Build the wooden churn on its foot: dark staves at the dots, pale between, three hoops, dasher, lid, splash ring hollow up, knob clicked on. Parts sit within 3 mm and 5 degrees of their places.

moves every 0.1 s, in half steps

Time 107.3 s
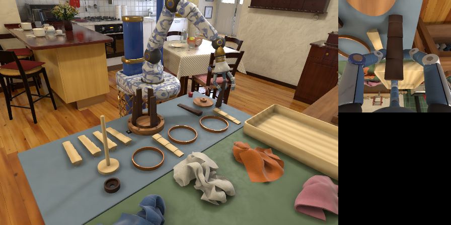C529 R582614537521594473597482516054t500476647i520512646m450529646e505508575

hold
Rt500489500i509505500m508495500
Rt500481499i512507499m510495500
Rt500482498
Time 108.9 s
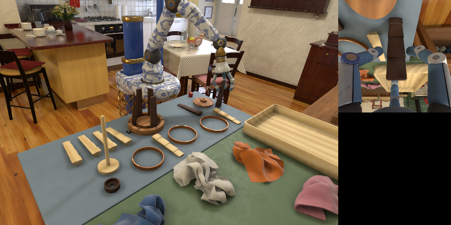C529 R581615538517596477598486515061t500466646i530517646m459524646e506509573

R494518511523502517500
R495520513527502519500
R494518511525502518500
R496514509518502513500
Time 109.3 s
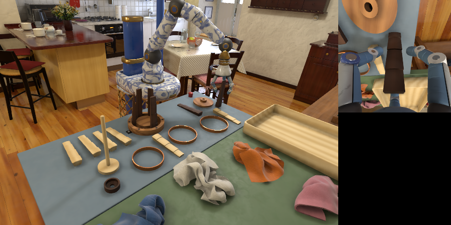C529 R580619541504600494599497512061t500466646i530517646m459524646e511514566

R495510507512502509500
R499504504507500505500
hold
R500500500
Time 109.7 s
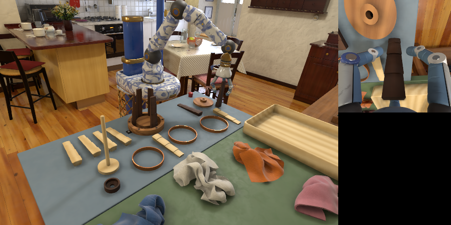C529 R579621542500600500599500512061t500466646i530517646m459524646e512516563

hold
hold
Rt500517501i490494502m514492501
Rm509494503
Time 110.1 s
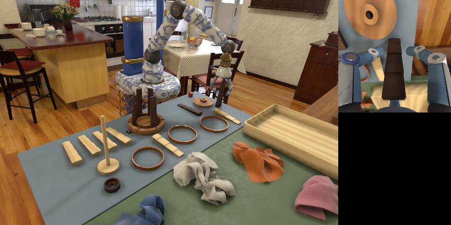C529 R579621542500600500599500512056t500469647i528517647m461523647e512516563

Rt500516500i489493501m510494503
Ri489494498m511493501
Rm514492499
Rm515492498
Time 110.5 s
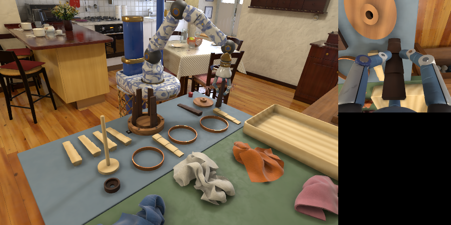C529 R579621542500600500599500512025t500485647i515509647m476514649e512516563

Rm513493498
Rm508495498
Rm508495497
Rt500500499i499499500m511493495
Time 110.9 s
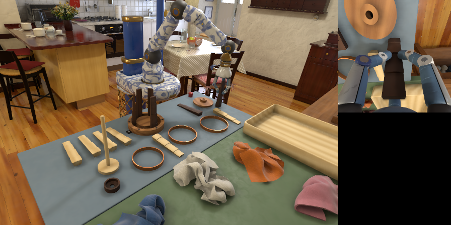C529 R579621542500600500599500512017t500484647i514508647m484509648e512516563

Ri498499500m514491494
Rt500501498i497500500m516490492
R500496500t500503498i495502499m517490490
R500476500t500505498i493505499m517490489
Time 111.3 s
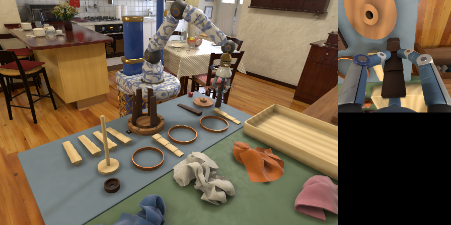C529 R579621542500600500599500512016t500483646i516505647m487507648e512516563

R496454499500502500500
R485436494500514500500
R468430488500528500500
R440446477500542500500
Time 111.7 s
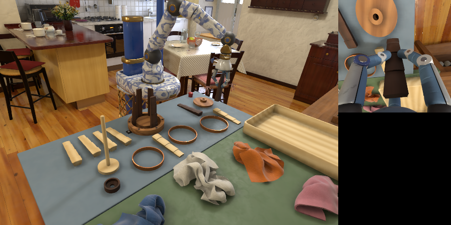C529 R576608540500600500600500501016t500483646i515506647m487507647e506511567

R414466468502554501500
R403476462502558501500
R403476462501558503500
R403476463499560502500
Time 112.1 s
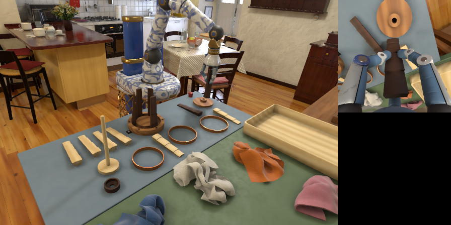C529 R557602533500600500592500461016t500483646i515506647m487508647e495506574

R403478462500560500500
R404480460502558501500
R405480456501558503500
R409484451501560503500
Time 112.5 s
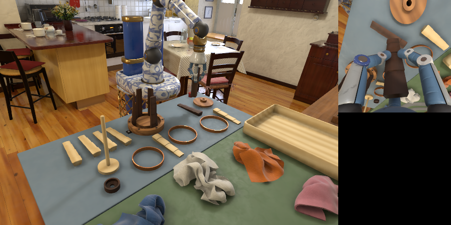C529 R536597524500600501566500425016t500483646i515506648m487508647e486503580

R412488444499560502500
R418494435499558502500
R422496430500558500500
R422498428500558500500
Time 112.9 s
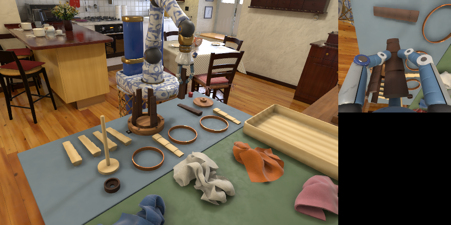C529 R518596510501600501527501404016t500483646i515506648m487508647e484503578

R422500428499558502500
R422500428499560502500
R423502426500558500500
R427510432500554500500
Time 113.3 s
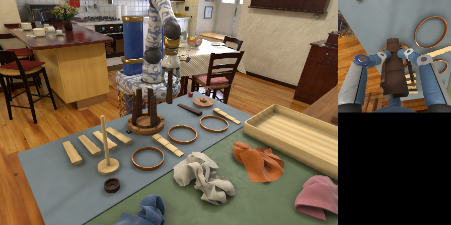C529 R501596495501600501483502401016t500483646i515506648m487508647e483505569

R438524443499546502500
R462546464497528501500
R484564485e496512471
R494560498498502499500
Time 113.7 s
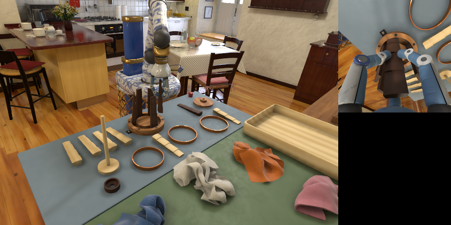C529 R492605486501600501462501408016t500483646i515506648m487508647e483509560

R500546500
R502524501
hold
hold
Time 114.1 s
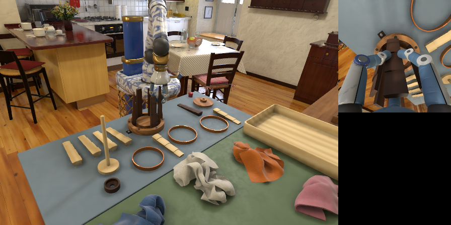C529 R492612486501600501461501408016t500483646i515506648m487508647e483510558

hold
R501500498499500502500
R501502496497502503500
R502504494492504504500
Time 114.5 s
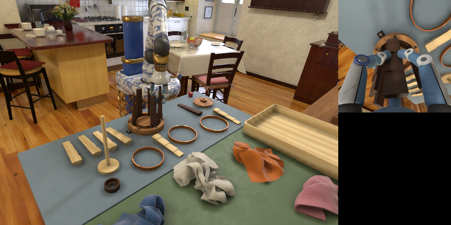C529 R492612486500600500461500408016t500483646i515506648m487508647e484510558

R500504494492502505500
R501504498495500509500
R501506498498500512500
R502504501498500512500
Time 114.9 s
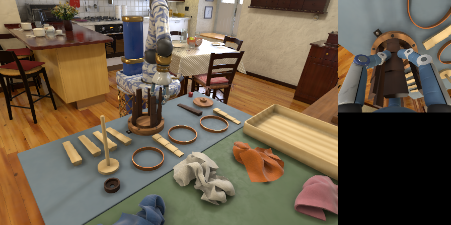C529 R492613485494600495460493408016t500483646i515506648m487508647e485510558

R504504501497500507500
R502502501
R502502501
R503502499
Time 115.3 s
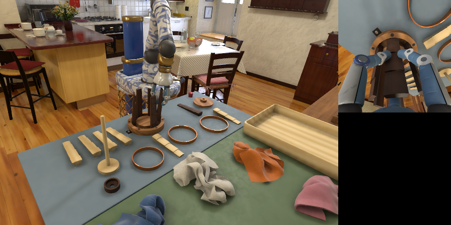C529 R493614485491599494460491409016t500483646i515506648m487508647e487510558

R504502500
R504502501
R502502501
R496502499501500496500
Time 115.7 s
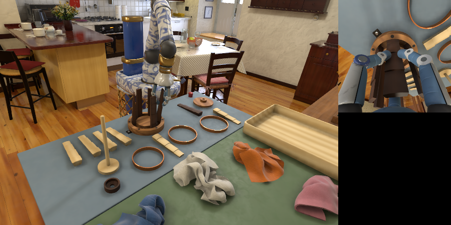C529 R494614485491599494461491409016t500483646i515506648m487507647e487510558

R492504499503500493500
R490506498501500492500
R490506498501500492500
R490506498502500490500
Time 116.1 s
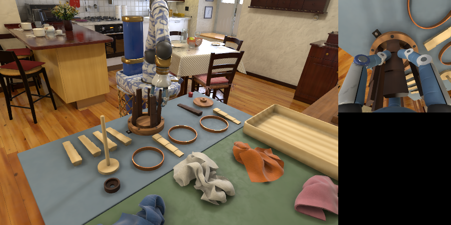C529 R492616485496600495460494409016t500483646i515506648m487507647e485510557

R490506498502500490500
R490506498501500492500
R490506498503500493500
R492506499502500494500
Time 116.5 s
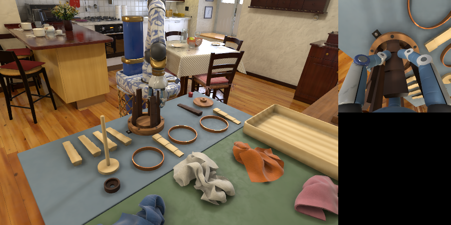C529 R490617485503600497460498408016t500483646i515506648m487507647e482511556

hold
hold
R500500500t500497500i503502500m495503500
Rt500484499i510506500m489506500
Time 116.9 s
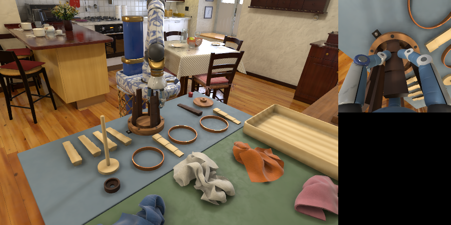C529 R489618484504600497460499408017t500483646i516506647m487508647e482511555

Rt500488497i509505498m486508502
Rt500484498i509506498m484509502
Rt500493501i508506500m484509502
Rt500497502i505504501m485508500
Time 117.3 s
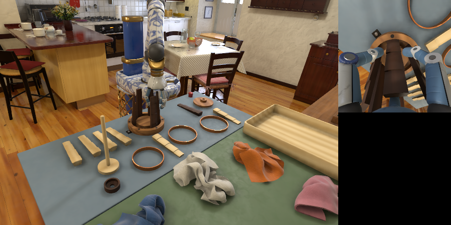C529 R489618484504600497460499409049t500466645i526513646m470517649e482511555

Rt500502502i502503501m486508499
Rm486508498
Rm488507498
hold
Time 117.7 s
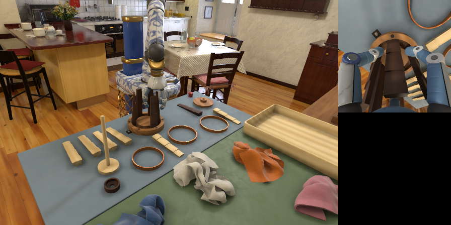C529 R489618484504600497460499409061t500468647i528516647m456525648e482511555

hold
hold
R500476500
R500446500
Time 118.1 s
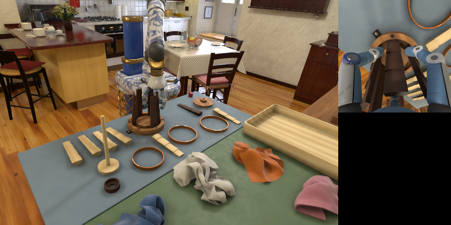C529 R489616484504600497460499409065t500468647i528516647m450529647e482511556

R499418502
R504404506500502500500
R521416529502512501500
R540440553502524501500
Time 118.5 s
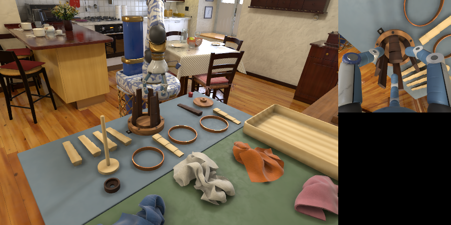C529 R491598487504600497456499410065t500468647i528516647m450529647e481506565

R554470574503534503500
R562494585503538503500
R565514589503540503500
R563528583503542503500
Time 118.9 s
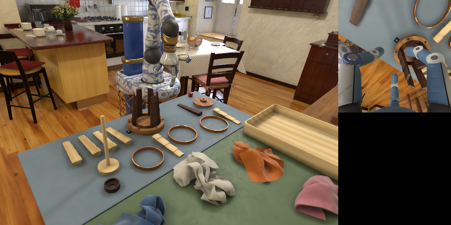C529 R504595504501600497434498425065t500468647i528516647m450529647e481502579

R560546578506544502500
R555560574506542502500
R551570568506542502500
R548574565504542501500
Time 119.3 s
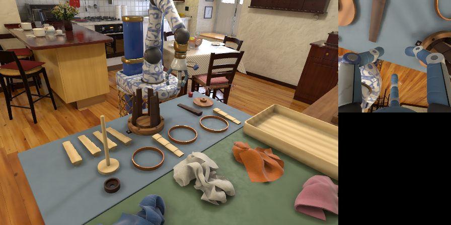C529 R515607520498600500414498449065t500468647i528516647m450529647e483502582

R547578563504540501500
R546578560504538501500
R536582546504530501500
R525584531503520499500
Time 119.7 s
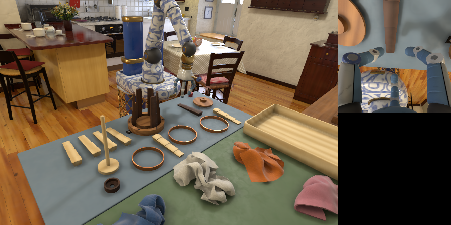C529 R525625533496600503404497474065t500468647i528516647m450529647e491504576

R511572515501510498500
R502550505
R500524500
R500506500
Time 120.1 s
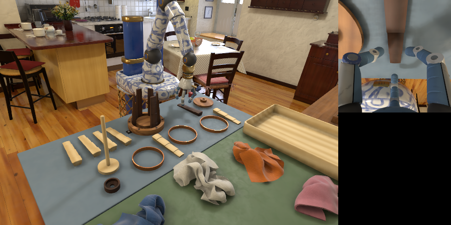C529 R526636535496600504402497478065t500468647i528516647m450529647e497508569

hold
hold
R495512502
R490526505
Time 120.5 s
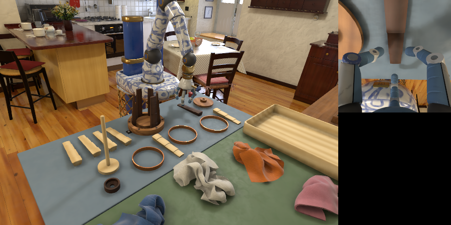C529 R526637535497600504402498478065t500468647i528516647m450529647e497508569

R492530505
R497524503
R498514499
hold
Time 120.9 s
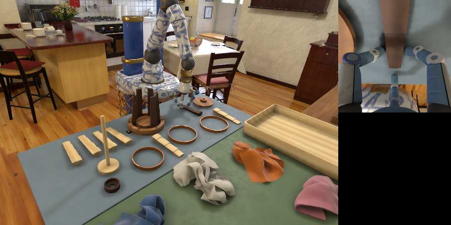C529 R525642536497600504402497478065t500468647i528516647m450529647e499510566

R500500500
hold
Rt500507500i494496500
hold
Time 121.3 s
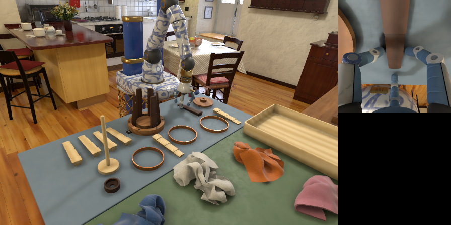C529 R525643536497600504402498478065t500468647i528516647m450529647e499510565

Rt500506500
hold
Rt500503499i496498499
Rt500504499i495498498
Rt500505499i494497498
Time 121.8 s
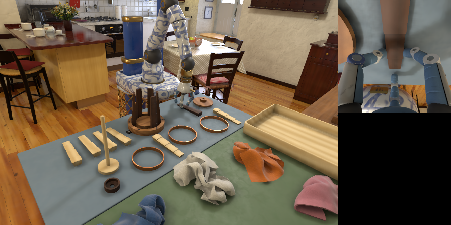C529 R525643536497600504402498478057t500475647i522514647m450529647e499510566

Rt500506499i493495498
Ri494494498
Ri494492497
hold
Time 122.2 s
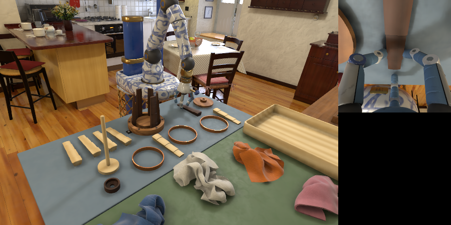C529 R525643536497600504402498478055t500476647i521514647m450529647e499510565

hold
R501486498498500499500
R501472496497500497500
R503462497492500493500
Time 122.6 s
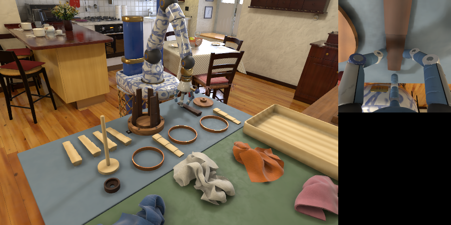C529 R525640535498600503402498478055t500476647i520514647m450529647e497508568

R505456493489500489500
R509452488484500485500
R515452484481500482500
R518454481479500481500
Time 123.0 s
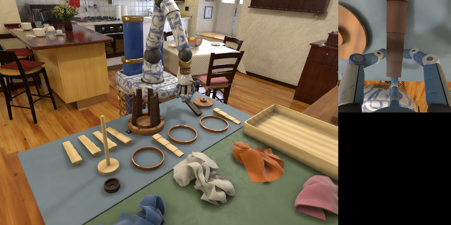C529 R527630533508599492403506478055t500476647i520513646m450529647e490504578

R521458478479500481500
R524464475484498485500
R525470473489500489500
R525474473500500500500
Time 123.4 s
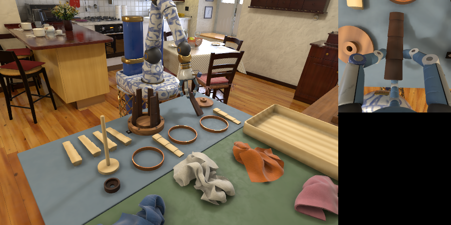C529 R532622527519596480404514477054t500476647i519513646m450529647e485502583

R526476471513500511500
R529476468522500521500
R530476464527500525500
R532478465529500526500e549530427
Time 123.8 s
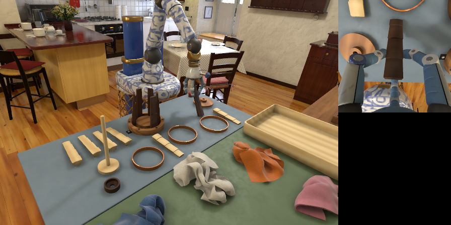C529 R538617521506600494403504478054t500476647i519513646m450529647e492505575

R533482463531500526500
R530486464529500526500
R532490467527500525500
R529496468525500524500
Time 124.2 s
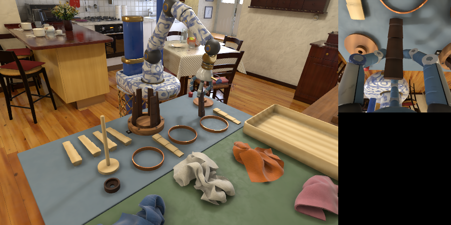C529 R544614515488598513403492477054t500476647i519513646m450529647e504515558

R525500473522500521500
R515502484514500514500
hold
hold
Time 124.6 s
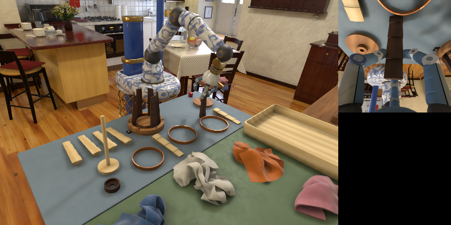C529 R548614511476593526405482476054t500476647i520513646m450529647e512523550

hold
Rt500488500i509505500m510495500
Rt500482499i512507500
Rt500484498i511507499
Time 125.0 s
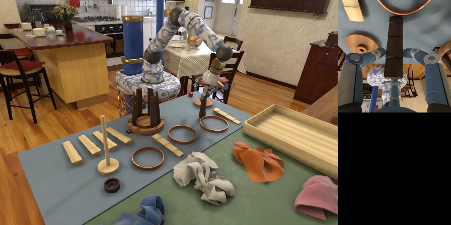C529 R548614511476593526405482476059t500467647i525515646m456526647e512523550

Rt500491499i507504500
Rt500502500i501500500
Rt500506501
Rt500507501i498498501
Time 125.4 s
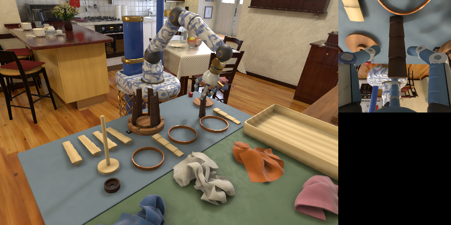C529 R548614511476594526405482476064t500462646i530518646m459524647e512523550

hold
Rt500502500
hold
hold
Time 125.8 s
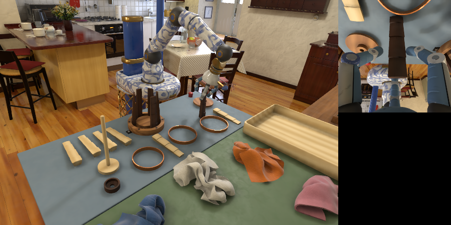C529 R548614511476594526405482476060t500466647i529517647m459524647e512523550

R501504498494500493500
R501510496487500489500
R500512494482502485500
R501516492478502479500
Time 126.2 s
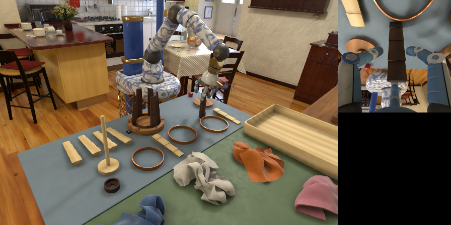C529 R548616510483597518403487477060t500466647i529517647m459524647e509520553

R501518492476502478500
R503518493478500479500
R502514494482500485500
R501508496487502489500
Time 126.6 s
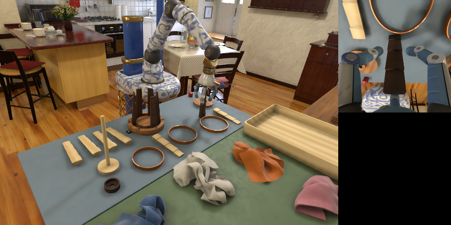C529 R549620508497600503402498479060t500466647i529517647m460524647e504515558

R501504498492500493500
hold
R500500500500500500500
hold
Rt500510500i491495500m508495500
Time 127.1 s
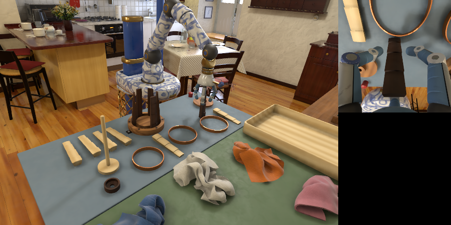C529 R549620507500600500402500480060t500466647i529517647m460524647e503514559

Rt500518500i489494501m511493502
Rt500517500i489493501m510494503
Ri490494500m511494502
Ri493496499m513492500
